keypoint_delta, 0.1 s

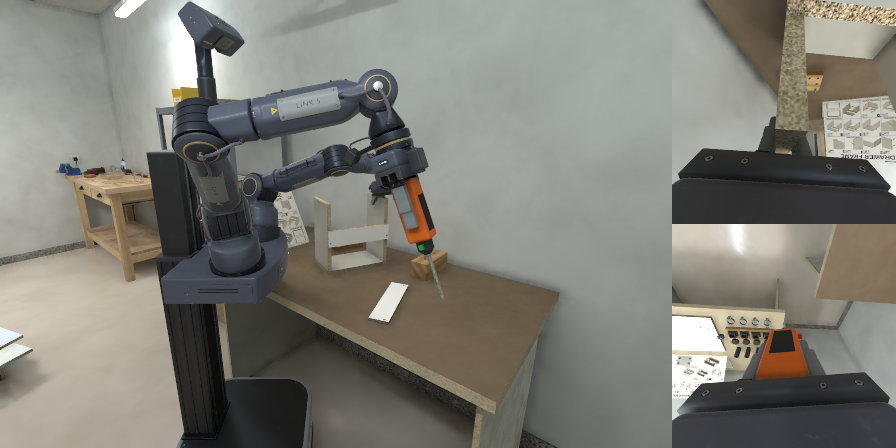R 139 155 574, 31 93 -21, 54 1 84, 42. L 176 325 1499, -25 75 61, -92 0 -38, 17. Base. Camera 597, 0 27 96, 100 1 0

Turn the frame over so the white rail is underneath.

R500499501505499509494499492 L497505504487503492519503503 B500500500
